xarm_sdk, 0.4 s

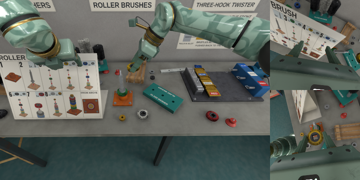R 599 6 226, 3 51 -86, 100 -6 0, 52. L 541 245 266, 56 13 -82, 24 -97 1, 76. Base. Head 0 46. Camera 170 0 518, 70 0 -72, 0 -100 0
right.set_servo_cartesian([598.6, 5.5, 226.3, 179.7, -30.8, 86.7])
right.set_gripper_position(402)
left.set_servo_cartesian([541.5, 245.0, 265.9, 179.6, -35.2, 14.1])
left.set_gripper_position(584)
base.move(0.0, 0.0, 0.0)
head.move(0.1, 45.8)

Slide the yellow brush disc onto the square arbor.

right.set_servo_cartesian([604.5, 56.1, 215.3, 179.4, -39.0, 87.5])
right.set_gripper_position(372)
left.set_servo_cartesian([541.7, 245.5, 265.6, 179.5, -35.1, 14.1])
head.move(0.0, 45.8)
